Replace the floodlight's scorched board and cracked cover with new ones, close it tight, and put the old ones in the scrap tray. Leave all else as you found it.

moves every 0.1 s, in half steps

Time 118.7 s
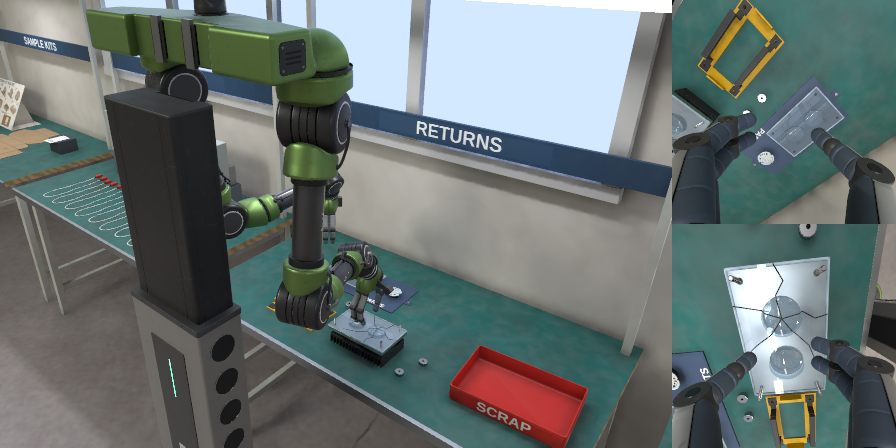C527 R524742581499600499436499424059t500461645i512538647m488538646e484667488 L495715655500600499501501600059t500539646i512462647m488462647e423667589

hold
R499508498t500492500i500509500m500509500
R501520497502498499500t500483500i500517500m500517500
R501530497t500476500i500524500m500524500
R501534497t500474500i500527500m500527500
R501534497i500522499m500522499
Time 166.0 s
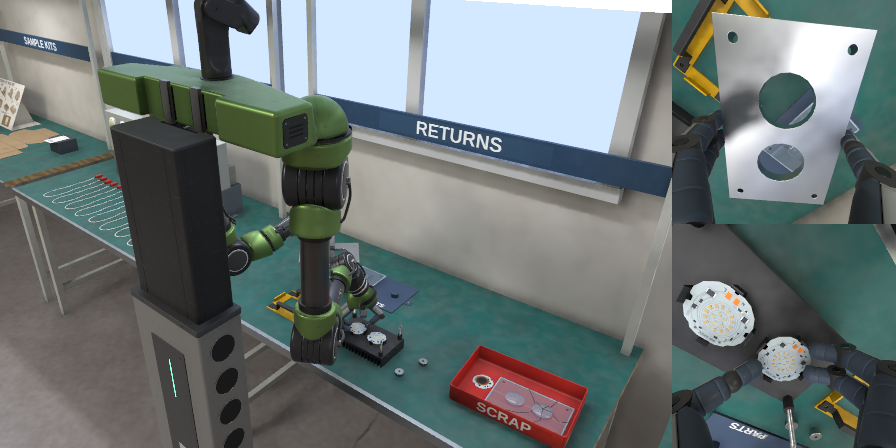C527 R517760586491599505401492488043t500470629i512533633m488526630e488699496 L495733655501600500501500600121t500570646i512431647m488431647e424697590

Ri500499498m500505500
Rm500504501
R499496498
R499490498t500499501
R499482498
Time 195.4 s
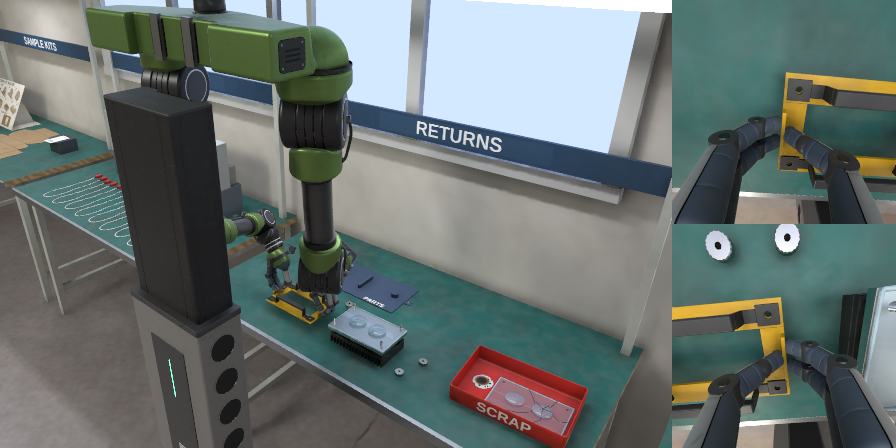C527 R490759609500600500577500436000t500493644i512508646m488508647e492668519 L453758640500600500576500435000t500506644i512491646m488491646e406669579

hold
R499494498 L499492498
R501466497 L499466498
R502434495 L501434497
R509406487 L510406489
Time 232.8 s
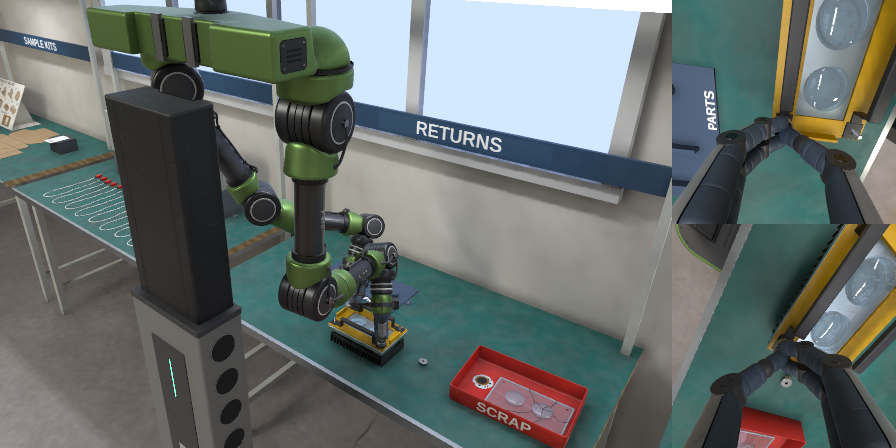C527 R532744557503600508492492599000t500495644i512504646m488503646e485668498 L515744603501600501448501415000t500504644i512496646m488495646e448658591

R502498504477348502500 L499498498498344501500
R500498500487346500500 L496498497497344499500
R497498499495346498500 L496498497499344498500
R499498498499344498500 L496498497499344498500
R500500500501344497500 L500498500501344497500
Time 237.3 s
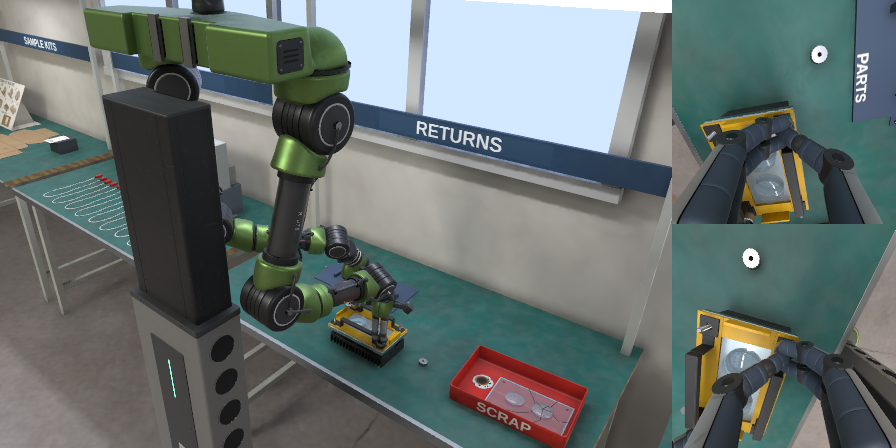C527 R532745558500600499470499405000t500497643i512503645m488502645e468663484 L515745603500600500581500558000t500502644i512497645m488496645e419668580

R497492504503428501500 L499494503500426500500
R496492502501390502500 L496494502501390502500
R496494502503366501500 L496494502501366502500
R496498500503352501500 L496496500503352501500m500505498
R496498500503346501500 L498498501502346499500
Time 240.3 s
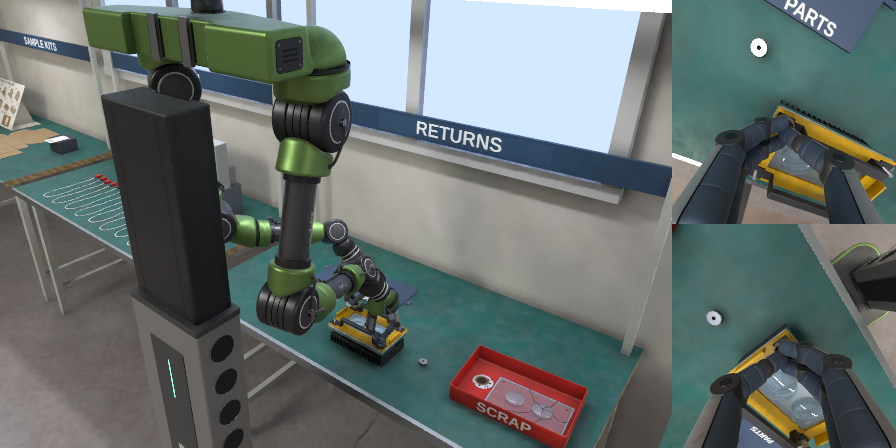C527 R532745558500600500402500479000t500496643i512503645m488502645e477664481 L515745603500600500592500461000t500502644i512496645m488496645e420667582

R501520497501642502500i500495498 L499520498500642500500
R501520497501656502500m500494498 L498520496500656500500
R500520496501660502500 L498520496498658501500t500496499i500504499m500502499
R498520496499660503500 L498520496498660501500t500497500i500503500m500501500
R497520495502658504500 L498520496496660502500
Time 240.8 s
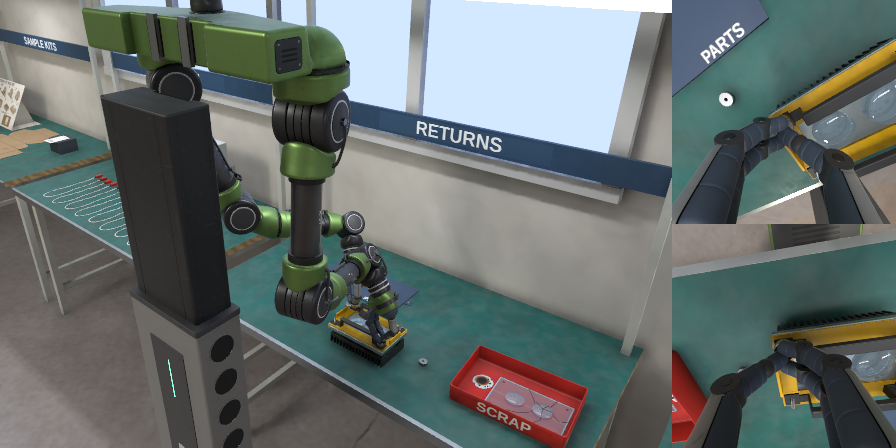C527 R532745558501600502435499576000t500496643i512502645m488502645e484667494 L515745603501600502510502401000t500501643i512496645m488495645e435663589

R495520494512656503500 L498520496496660502500
R494520492524654500500 L498520496499660503500m500502500
R491520491530654499500 L496520497502658499500
R490520494531654501500 L496520495503658496500
R489520496523656507500t500504499i500498500m500495499 L496520497504658498500
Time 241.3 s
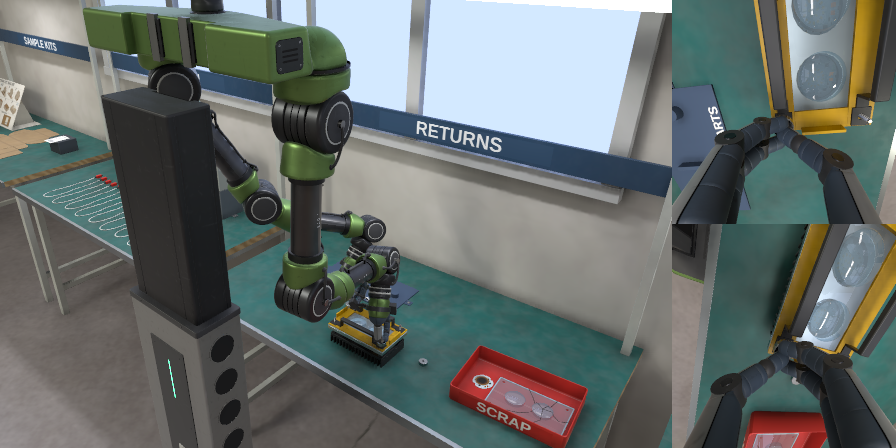C527 R532745557511598516535482592000t500497643i512503645m488502645e484668497 L514745604504600502416505446000t500501643i512496645m488495645e450656591

R491520500514658516500t500501500i500499500m500497499 L496520497503658501500
R494520505503658525500i500499500 L497520499502656508500
R496518506497642530500m500497500 L499520498500642513500
R496518506494596525500 L496520497500598513500
R497518504t500502500 Lt500497499i500505499m500503499
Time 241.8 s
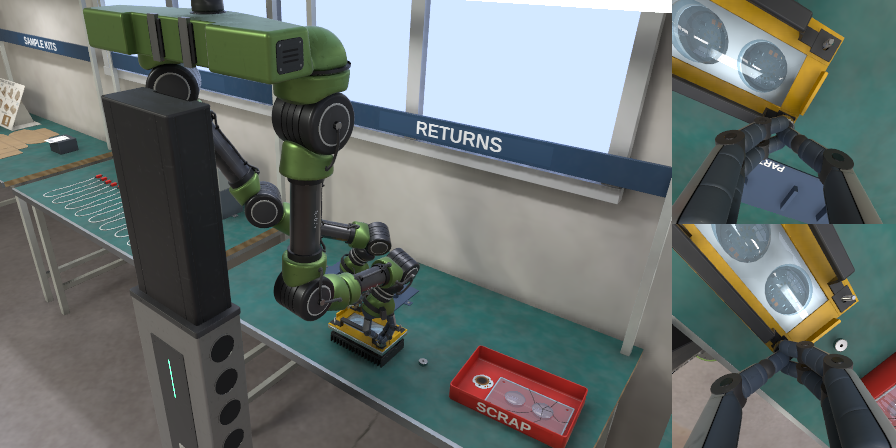C527 R531746557509599507596489525000t500497643i512504645m488501644e483668500 L515745604502600501407501536000t500502644i512496645m488496645e452656585

Rt500503500i500497499m500497500 L494520496500520504500t500496498m500504499
R496518500500506504500t500504499 Lt500495498i500506499
Ri500496499m500496499 L492520497499504503500t500493497i500506498m500505498
Rt500505498i500495498m500495499 Li500506498
Lt500492497m500505498
L492520497499502503500
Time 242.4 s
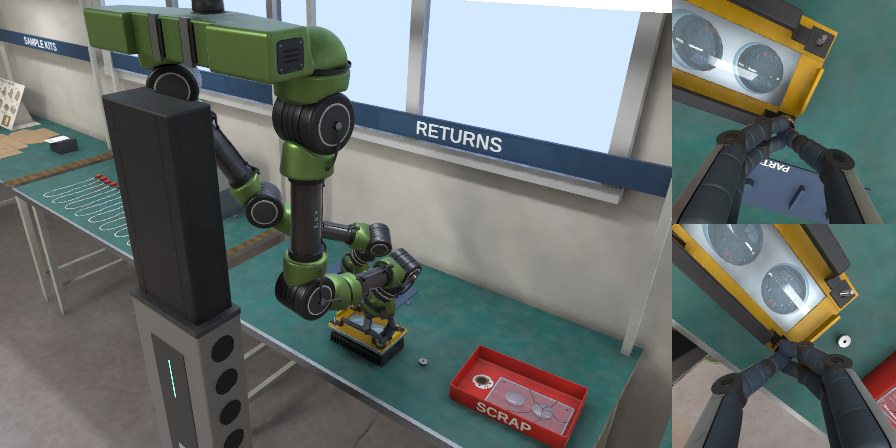C527 R531745557508599506597491521000t500497643i512504645m488502644e484668500 L515745604501600501408501540000t500502644i512497645m488496645e452656585

R497518504498536510500 L492520497499536503500
R498518505493582519500 L493520499499584503500
R501518506494624520500 L495520498499628503500
R499518507499646516500 L496520500499650503500
R498518505500656509500t500506497i500495498m500494498 L496520500501658502500
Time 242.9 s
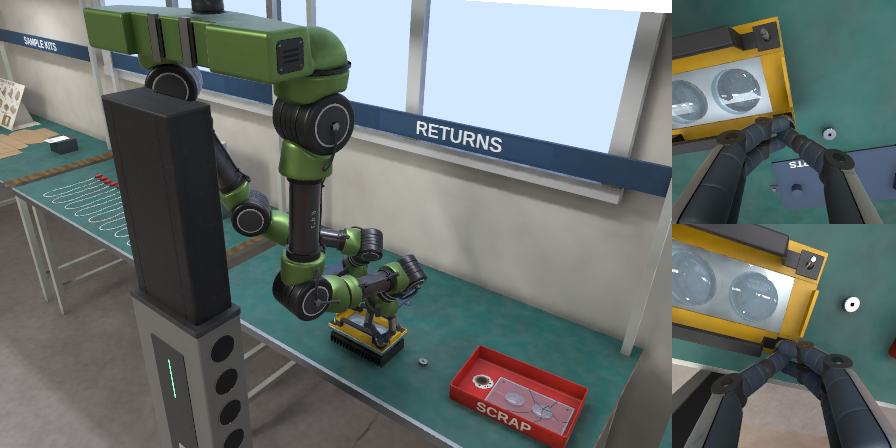C527 R532746558502600500590498457000t500497643i512503645m488502645e482668500 L515745604501600499454501589000t500502644i512497645m488496645e444660581

R498518505503658505500 L496520500501660502500
R500518504502660504500t500506498 L496520500503660501500t500494498i500504499m500502499
R500518504504658503500 L496520500503658501500t500496500i500502500m500501500
R500514504503646501500 L498516501503646501500
R501510502503628501500 L498512501503628501500
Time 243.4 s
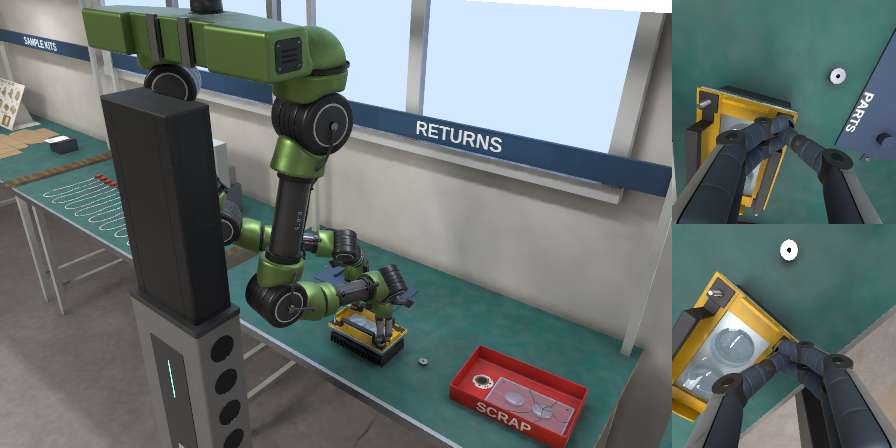C527 R532746558501600499504499400000t500497643i512503645m488502645e470665490 L515745603501600499557500582000t500502644i512496646m488496646e424667580

R501506502503614501500 L498510501503612501500t500497499i500503499
R501502502503566501500 L498504501503564501500
R499498503503500501500 L496500502501500502500
R497492504503442501500 L497496504500442500500t500500499i500503499m500501499
R497492504501400502500 L496494502500400500500t500499499i500503499
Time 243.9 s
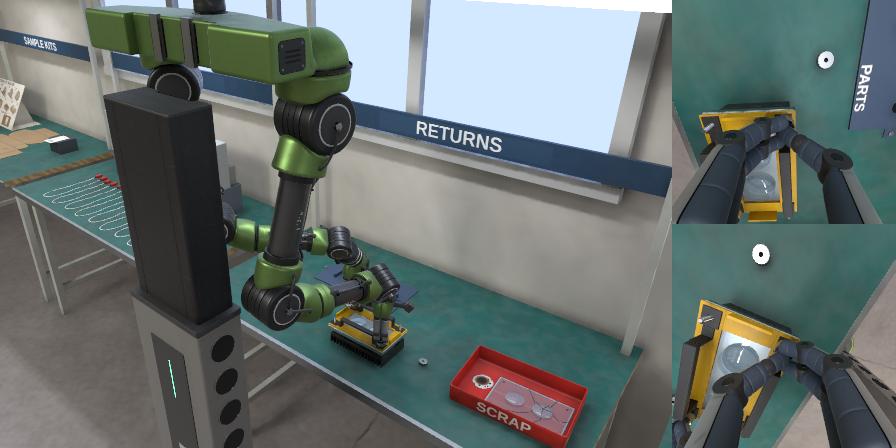C527 R532745558500600499487499401000t500497643i512503645m488502645e468664486 L515745603500600499570501572000t500502644i512496646m488495646e420668580

R496492502501374502500 L496494502502374499500m500502499
R496496502502356499500 L496496502502356499500t500496498i500505498m500504498
R496498500503346501500 L496498502502346499500t500495498
R496500500501344502500 L498498501503344501500t500494497i500506498m500505498
R496498497499344503500 L497498499501344502500t500494497m500505498
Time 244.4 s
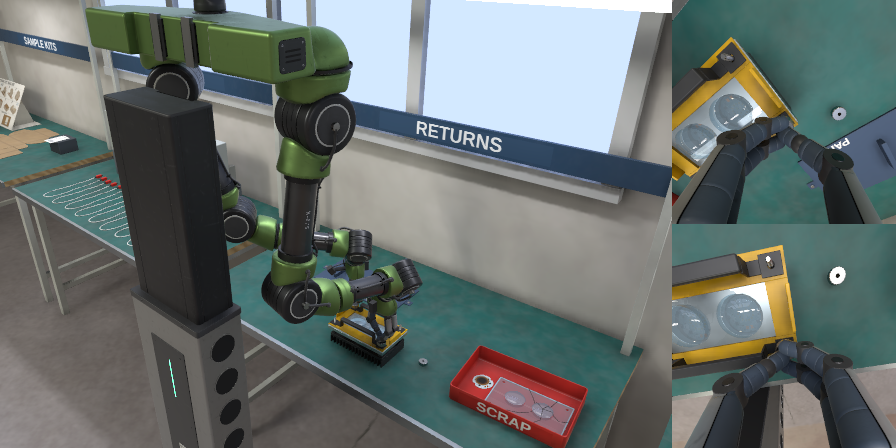C527 R532745558501600500578499438000t500497643i512503645m488502645e476667496 L515744604501600500475500597000t500502644i512497646m488496645e434664580

R496498495500344496500t500500501i500499500m500499500 L496498497501344502500t500493497i500507497m500506498
R493498494504346485500t500498501i500501501m500500501 L495498498499344503500
R491500491507348477500 L492498497497344499500t500499500i500502499m500501500
R491500491511350471500m500499500 L492498497497346495500t500502500i500499500m500499500
R494500492507350472500m500499499 L491498495497346493500m500499500
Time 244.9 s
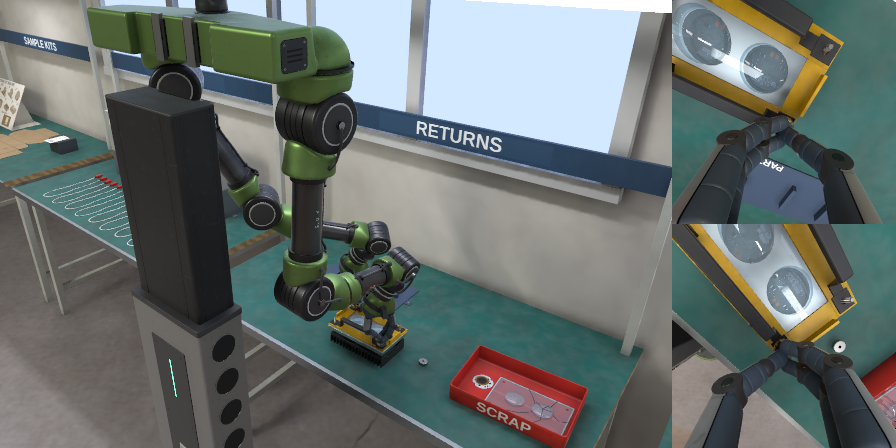C527 R531745557511599510590486540000t500495644i512504646m488503646e483668499 L514745603503600501402503521000t500503644i512496646m488495646e450657585

R495500494500348476500 L494498496497346495500
R499500498489346485500 L499498498496346500500t500499500i500501500
R503498501479346492500i500499500 L502498499494346507500t500499500
R504498505470348501500 L502500499493346508500m500501500
R505498506465350505500 L502500499494346505500
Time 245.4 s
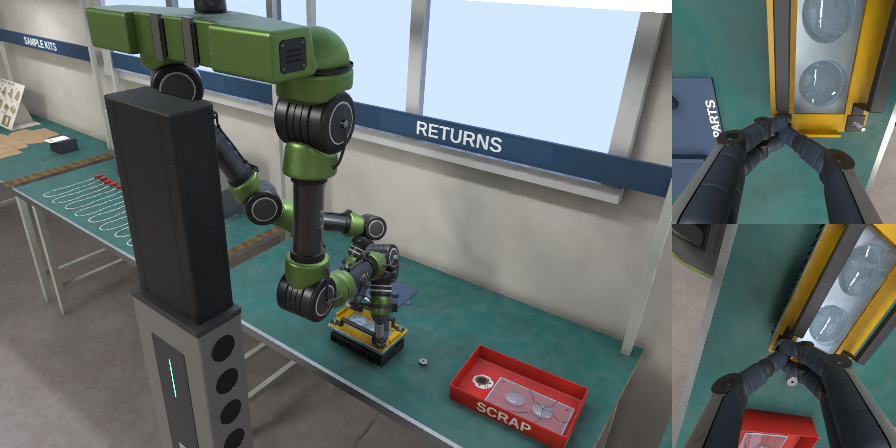C527 R532745557505599510504489599000t500495644i512504646m488503646e484668497 L515744603501600501437502422000t500503644i512496647m488495646e449657591

R503498505469350504500 L499500498496346502500i500501499
R502498504480348500500m500500499 L496498497497346499500
R499498498492346497500m500500499 L496498497499344498500
R498498496497346499500m500501500 L496498497499344498500
R499498498499344498500m500500501 L499498498499344498500
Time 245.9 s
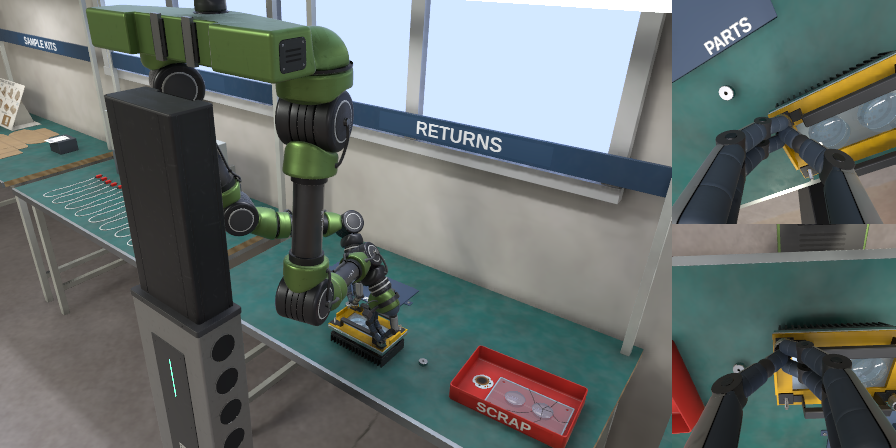C527 R532744558499600500414499550000t500495644i512504646m488503646e484667492 L515744603499600501542501409000t500503644i512496646m488495646e433664588

R498500501502344499500 L500500500501344497500
R499504503502354499500m500499500 L501502502501352497500t500500499
R499508503504368498500 L501508502501366497500
R498510501504384498500 L501510502501384497500
R498512501504442498500 L502512499501444497500
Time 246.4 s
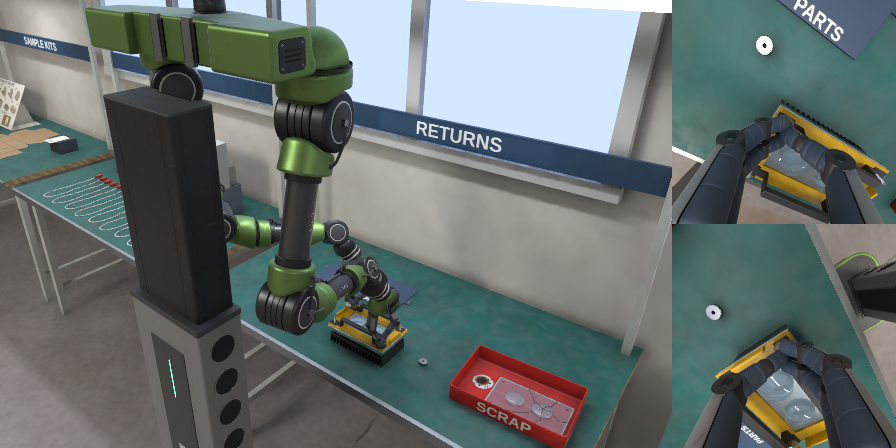C527 R532745558499600499410499456000t500495644i512504646m488503646e476664481 L515745603499600499599501484000t500504644i512497646m488495646e419667582

R499514498504514498500t500502499i500497499m500498499 L499514498501514497500
R501516497502574499500t500506496i500494497m500495497 L498516496502572499500
R501518497501614502500t500507496m500494497 L498518496503612501500
R502520499501638502500t500507497 L498520496501636502500t500498500i500501500m500501500
R501520497501652502500 L498522496498652501500t500497499i500503500
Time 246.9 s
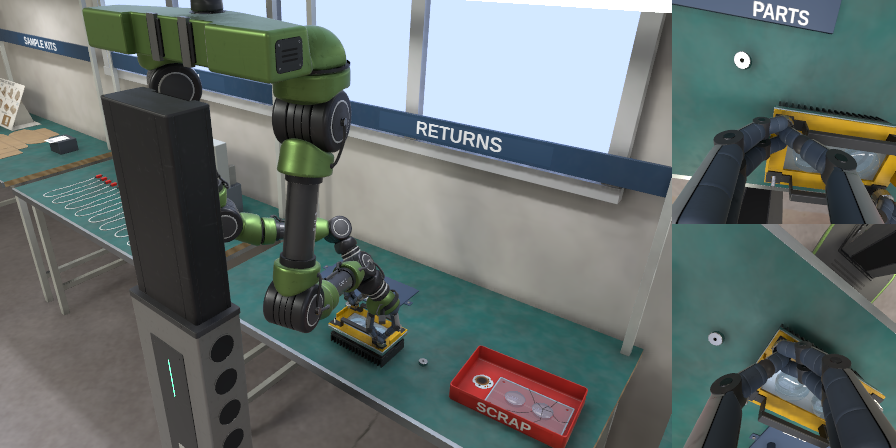C527 R532746558500600501401500512000t500497643i512501644m488502644e480665484 L515745603500600502574501433000t500503643i512495645m488497645e424666584

R503522496500658500500m500492498 L498524496496658502500t500496499i500504500m500501500
R500522496498660501500t500507498m500494499 L496524497496660502500t500495498i500505499m500502499
R499522494499660503500 L496524497496660502500t500494498i500506499m500503499
R497522493509658505500m500494498 L496524497497660504500t500493498i500507498
R495524489521656501500t500505499i500498500m500494499 L496524497499660503500
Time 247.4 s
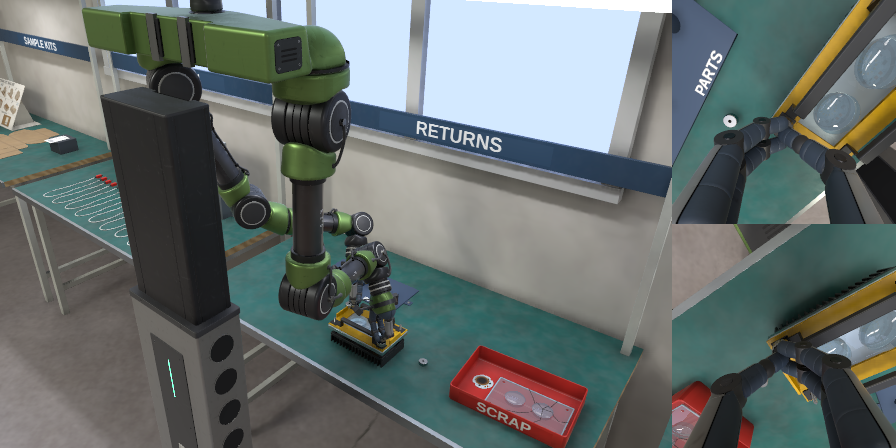C527 R532746558502600504466497594000t500497643i512501644m488502645e486668498 L515746603501600502473502404000t500503643i512496645m488498644e442660591

R492524488529654500500t500502500i500500501m500496500 L494524496501660502500
R490526489531654501500m500497500 L492524497504658498500t500496499i500505499m500501500
R489526492525656506500 L490524498504658498500
R489526496518658514500m500495499 L489524501504658500500t500497500i500504500m500500501
R492524502507658523500 L492524502502658508500i500504500
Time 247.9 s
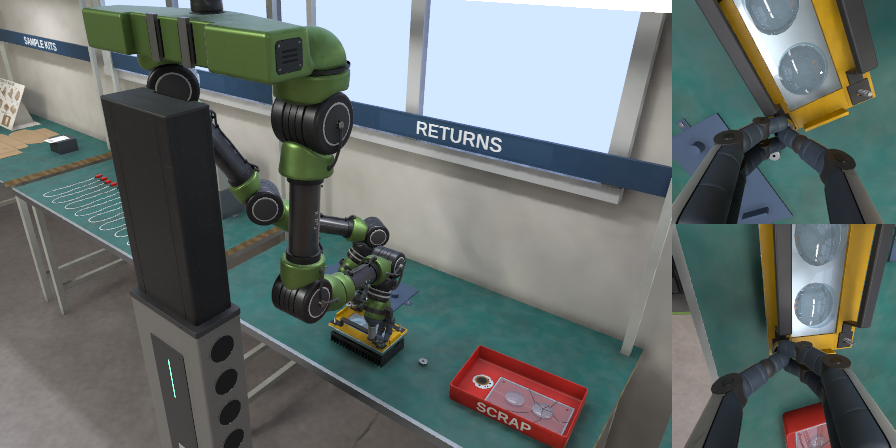C527 R532746557514598516566478572000t500497643i512503645m488506646e483668497 L515745603506600502402507481000t500502643i512495645m488497645e452656589

R495524504495656531500 L495524503501656513500
R498524505488656536500i500499499 L495524504502656514500
R499526503487654537500 L495526504502658510500
R497526499493656532500 L495526504503660507500
R493528494499658522500m500489498 L495526504504660503500
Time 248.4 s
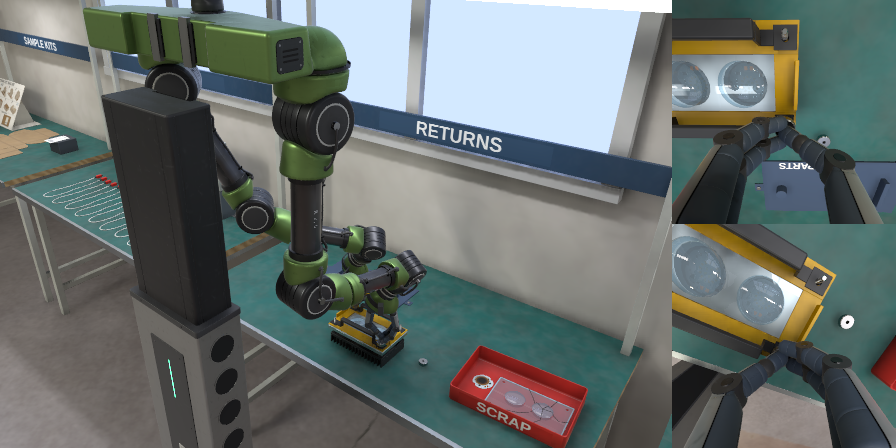C527 R533745559505600501596495474000t500496644i512503645m488508646e484668501 L515745603501600499438502579000t500503644i512495646m488497645e447659582

R489528492502660514500m500491498 L495526503504660503500
R483526492502660510500t500503499i500497499m500491498 L495526503503660501500
R482526495503660507500t500504498m500491498 L494526501503660501500
R483526497503658507500i500496498m500489498 L494526501503658501500
R484524499505644506500t500504498i500495498m500487498 L494526501503644501500
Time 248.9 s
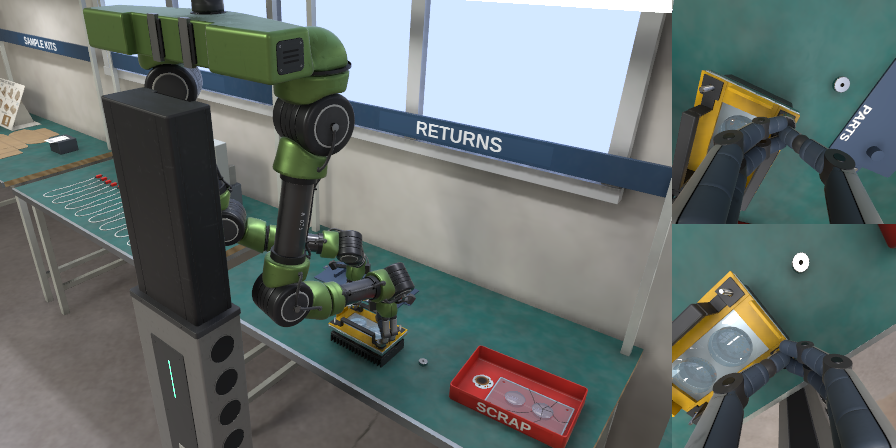C527 R534746558502600498520498402000t500498643i512504646m488508645e472666493 L516745603500600499544501590000t500503644i512495645m488497645e428666580

R483526501505628506500t500505498 L495526503502626499500
R486524504505612502500t500505497i500494497m500490498 L495526503500610500500
R487524506505580502500m500489498 L495526504500578500500
R488524508505546502500m500491498 L495526504500546500500t500496499
R489524510504520503500t500505498i500495498m500490498 L494526507t500497499m500501499
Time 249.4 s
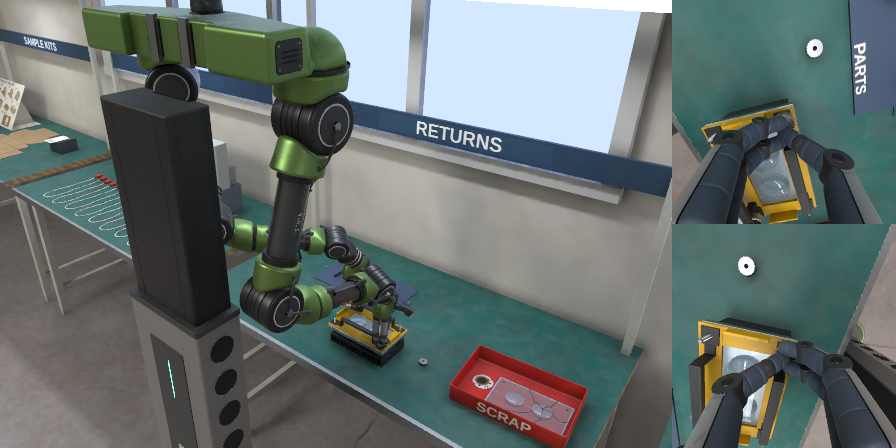C527 R533746557501600500461501408000t500497643i512503645m488505644e468663484 L516745603501600500587499549000t500502644i512494646m488497645e419668580

R491524509t500501500i500499500m500493500 Lt500496499i500506499
Rm500494500 Lt500495498i500507499m500502499
Li500508498m500504498
R491520509t500501500 L494522507t500494497
R491512509 L494514507t500495498i500507499m500503499
R491502509 L494504507t500497499i500505499m500501499
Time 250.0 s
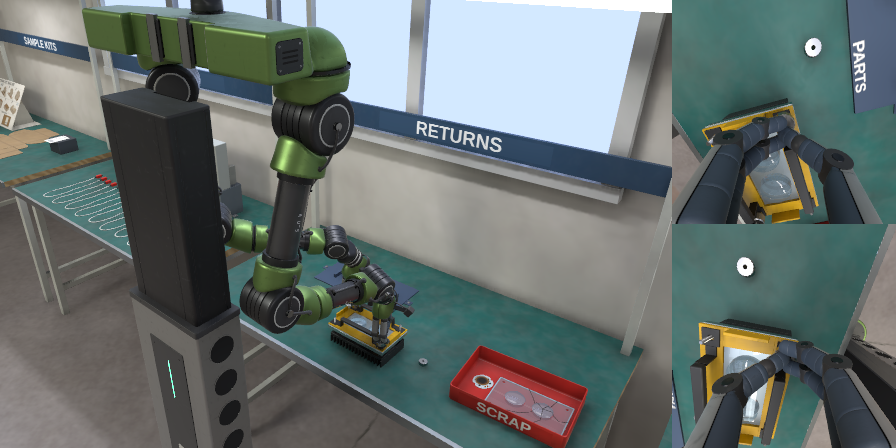C527 R533746557501600500460501409000t500497643i512504646m488505645e468663484 L516745603501600500587499548000t500502644i512495646m488496645e418668580

R491492509 L494494507
R490486507 L494488507m500502499
Rm500495499 L495488504i500505499
R496490500t500503499i500497499m500496498 L496490500t500496498m500504499
Rt500504499m500495498 Lt500495498i500506498
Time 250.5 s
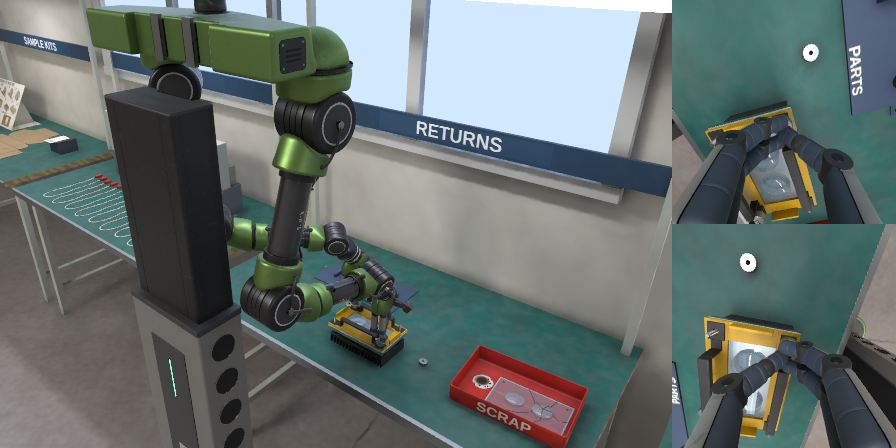C527 R532744559500600500459500409000t500496644i512503646m488503646e468663483 L515743604500600500588500548000t500502644i512496646m488496646e417668580

Rt500505498i500496498
Rt500506497m500494497
Rt500501500i500499500m500497499 Lt500496498
Rt500499500i500501500m500498499 Lt500499500i500503499m500501500
R498502501t500499500 L498502501t500501500i500501499m500499500
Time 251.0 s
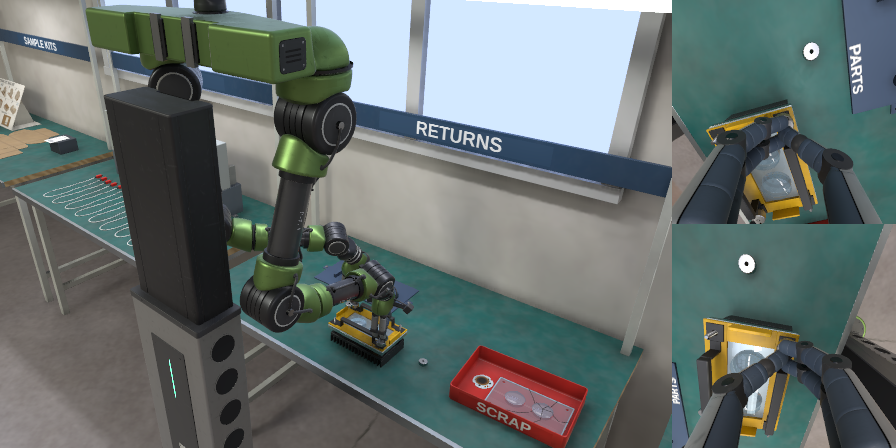C527 R532744558500600501459500409000t500495644i512504646m488503646e467663483 L515743604500600500588500548000t500503645i512496647m488495646e417668580

R498502501t500501500 L500502500
Ri500499500 L500502500t500501500
Lt500499500
Lm500501500
Rm500498499
hold
Lt500500499
hold
Rt500500499i500500499m500499500
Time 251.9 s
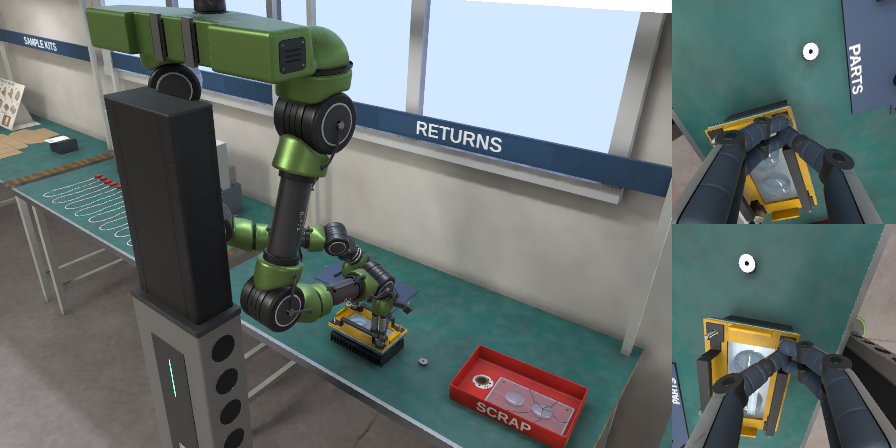C527 R532744559500600501459500409000t500495644i512504646m488504647e468663483 L516744604500600500588500548000t500504644i512496646m488495646e417668580

hold
Rt500501499m500498499 Lt500499500
R499498498t500501500i500499500 L498498501
R511480499t500497501i500503501m500502500 L497482508t500503500i500498500m500497500
R526456499500496500500t500488501i500512501m500512500 L495460518t500513501i500488501m500488501
R550452499498474501500t500481501i500519501m500519500 L491454542500486500500t500521501i500481501m500482501
R572464497498446501500t500482500i500518500m500518500 L488462568500470500500t500519501i500482500m500483500
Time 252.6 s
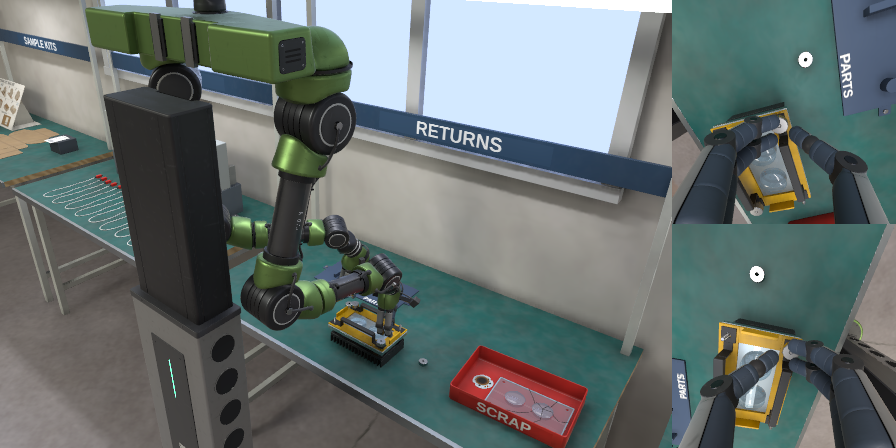C527 R537738558500600500465500406017t500482645i512516647m488516646e467663485 L515738608500600500586500551017t500518645i512483647m488483647e417668580

R592482499499420498500t500489500 L484482589500456500500i500489500m500489500
R615498499502398499500i500505500 L484506607501448502500
R626520500502392499500 L483534610501448502500
R608560500502414499500m500501500 L486572584503462501500
R574596498500448500500 L491600551
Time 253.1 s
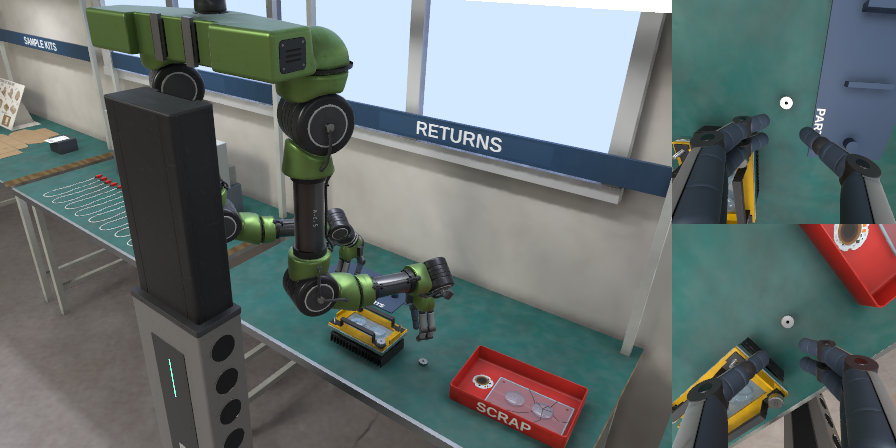C527 R560743559500600500528500404032t500475645i512524647m488524646e486668504 L512744628500600500566500576033t500526645i512476647m488476647e422667584

R534606497 L493600519
R511592495 L493582503
R499560498 L496552500
R497536499 L497530499
R498516501 L500514500
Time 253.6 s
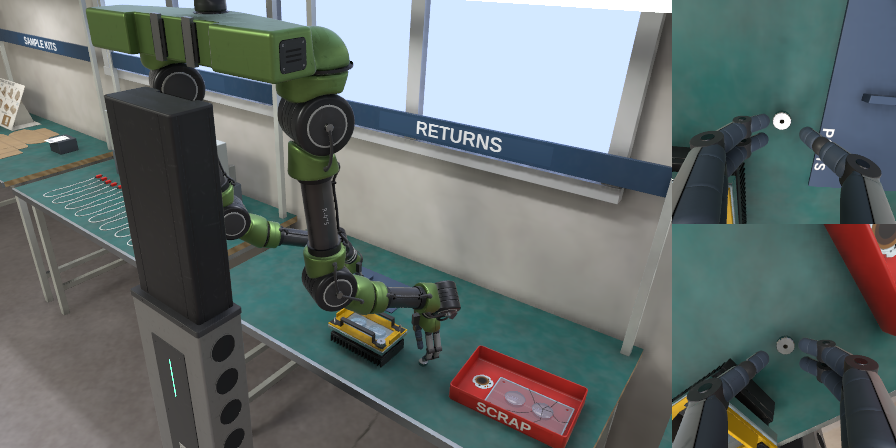C527 R563758558500600500534500406032t500475645i512524647m488524646e496668509 L512758629500600501565500576033t500526645i512476647m488476647e427666586

R498508501
hold
hold
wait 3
R497496499 L496498497
R496496497
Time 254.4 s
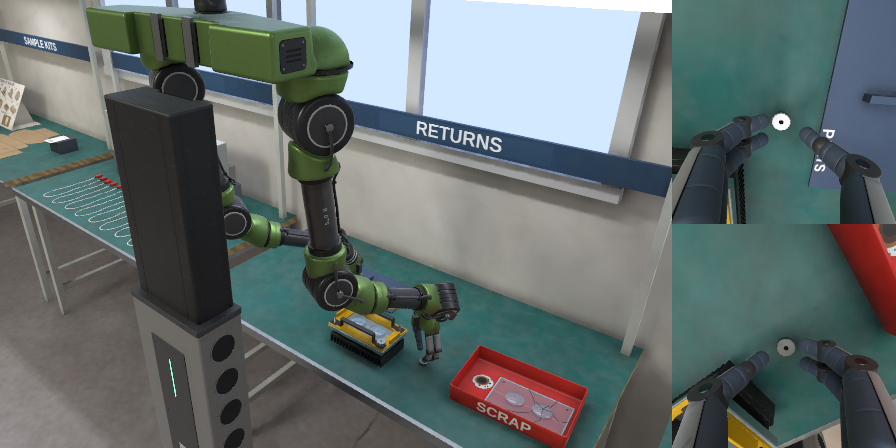C527 R563759558500600500533500406032t500475645i512524647m488524646e496668509 L512758629500600501565500576033t500526645i512476647m488476647e428666586

L496496497
hold
L497498499
hold
hold
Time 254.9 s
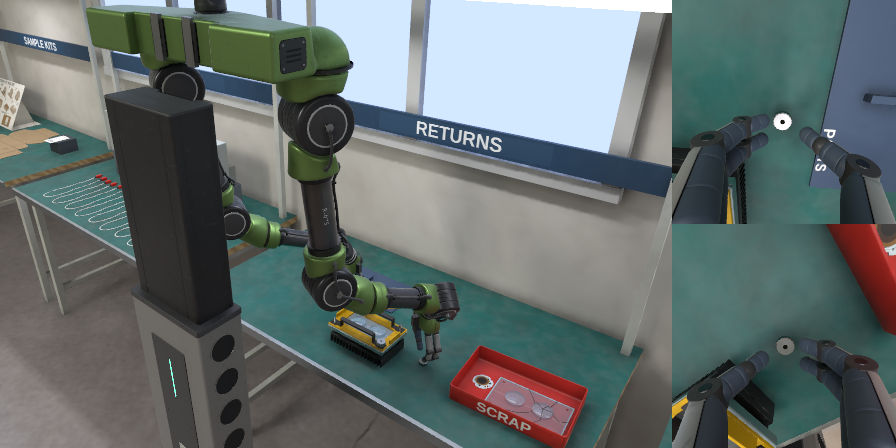C527 R563758558500600500533500406032t500475645i512524647m488524646e496668509 L512758629500600501565500576033t500526645i512476647m488476647e427666586

R497522499 L498522501
R496542500 L498542501
R496548500 L497550499
R498538501 L497540499
R498520501
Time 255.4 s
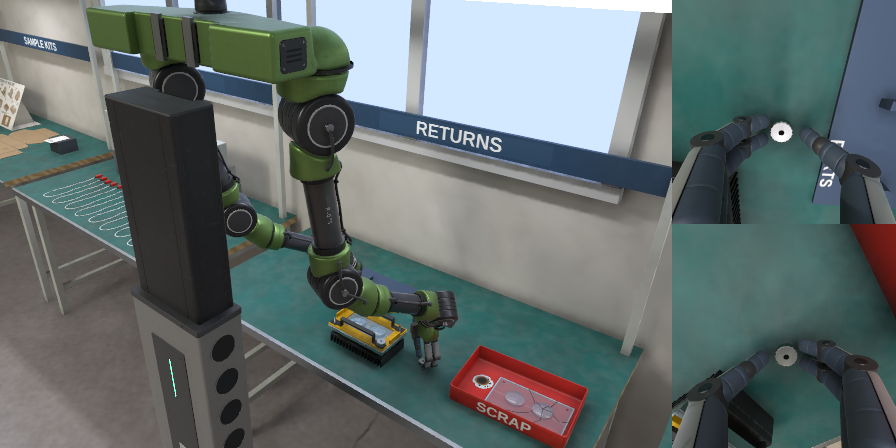C527 R563766558500600500534500406032t500475645i512524647m488524646e499668510 L512766629500600501565500576033t500526645i512476647m488476647e432664588

hold
L497500499499500498500
hold
R497498499
hold
Rt500508500i500492500m500492500 Lt500492500i500508500m500509500
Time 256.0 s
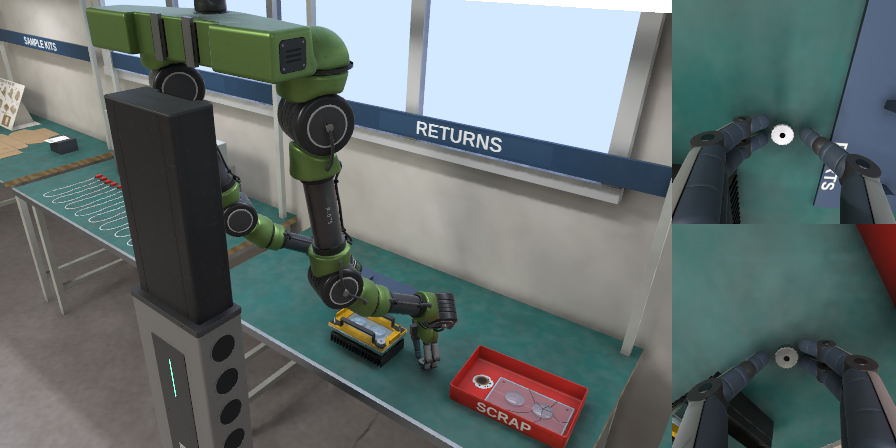C527 R562766558500600500533500406032t500475645i512524647m488524646e499668510 L512766629500600500565500576033t500526645i512476647m488476647e432664588

Rt500501500i500499500m500499500 Lt500498500i500501500m500501500
Rt500505499i500496499m500496499 Lt500495499i500505499m500505499
Rt500504500i500495500m500495500 Lt500491497i500508498m500508498
Rt500504500i500495500m500496500 Lt500489496i500510497m500510497
Rt500503501m500496501 Lt500491497
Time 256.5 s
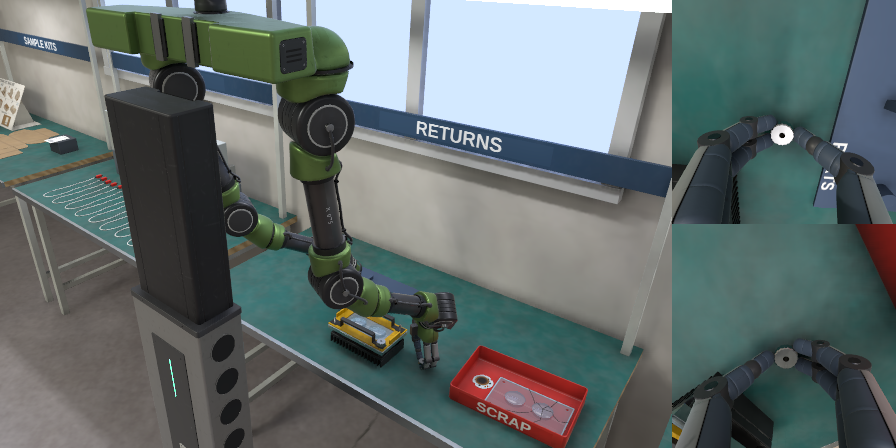C527 R562766558500600500533500406020t500481645i512518647m488518647e499668510 L512766629500600500565500576017t500517644i512484646m488483646e432664588

Rt500501500i500499500m500499500 Lm500507498
Rt500505499i500497499m500497499 Lt500493498
Rt500509496i500493497m500494497
Rt500510496i500492497m500492497
R499496498 L500494500m500507498
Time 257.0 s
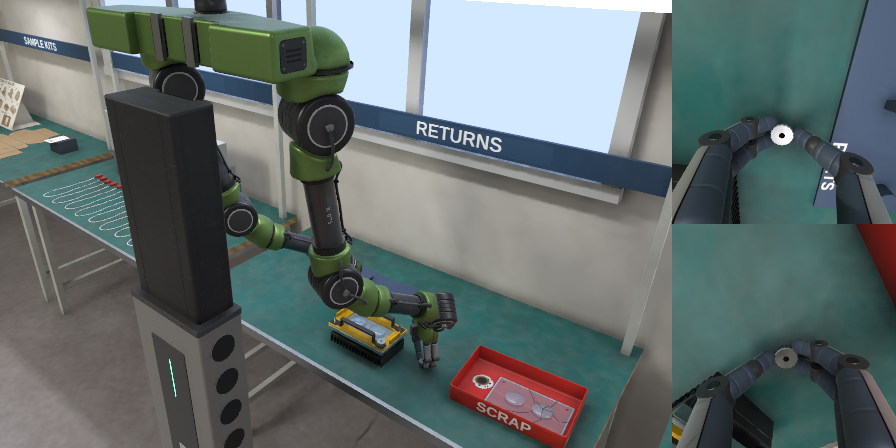C527 R562766558500600500533500406017t500483645i512517646m488517646e499668510 L512766629500600500565500576016t500517644i512484645m488483646e432664588

R499488498t500509496i500491497m500492497 L500488500
R497480499 L497480499
R497470499t500509497 L497470499
R497470499 L496472497
L497480499
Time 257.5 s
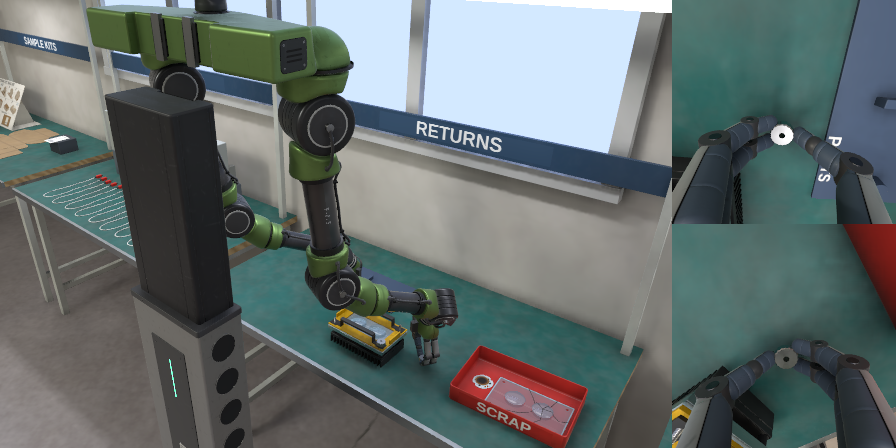C527 R562763558500600500533500406017t500483644i512517646m488517646e497668509 L512762629500600500565500576016t500517644i512484645m488483646e429665587

L497490499
hold
hold
R498498501
R498492501 L497494499
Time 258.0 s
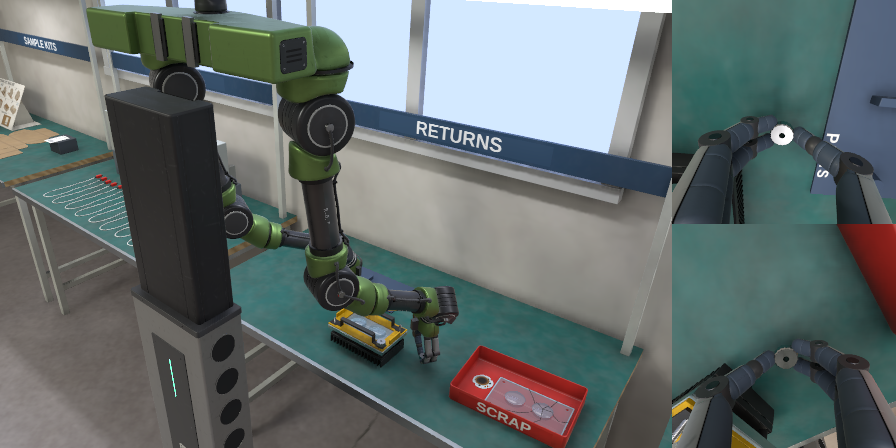C527 R562762558500600500533500406017t500483645i512517646m488517646e497668509 L512761629500600500565500576016t500517644i512484645m488483646e429665587

R497468499 L497468499
R497438499 L497436499
R494400501 L498398496
R491376504500494500500 L496376486500502500500
R481386516499468498500 L488386451500510500500
